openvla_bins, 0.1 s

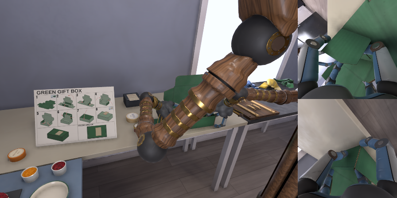R 431 121 1127, -21 54 81, -94 11 -31, 11, tips 0 -10 179, 63 0 179, -1 21 178, -101 9 180. L 200 124 1098, 76 44 47, -58 79 20, 53, tips 0 43 178, 82 0 184, 0 -30 179, -103 0 181. Base. Camera 632, 4 -90 -44

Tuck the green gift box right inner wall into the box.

128 128 128 128 128 128 0 128 128 128 128 128 128 128 128 128 128 128 128 128 128 128 128 128 128 87 128 128 128 128 128 128 128 128 128 128 128 128 128 128 128
